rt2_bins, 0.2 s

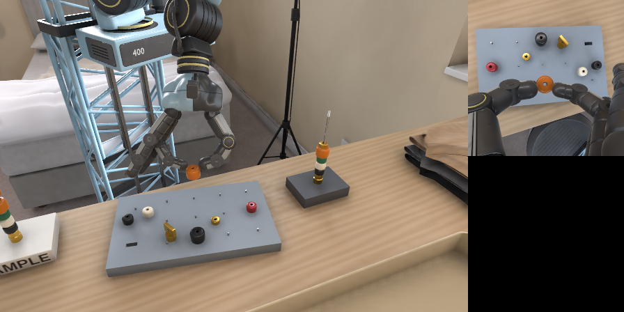R 540 -212 106, 31 -40 -86, -71 -70 6, 19, tips 0 -24 158, 30 105 172, 0 19 160, -30 104 173. Camera 929 -522 466, -56 61 -56, 75 66 -2

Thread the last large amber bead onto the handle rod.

0 142 155 143 128 128 146 247 128 128 128 128 127 128 128 128 128 128 128 128
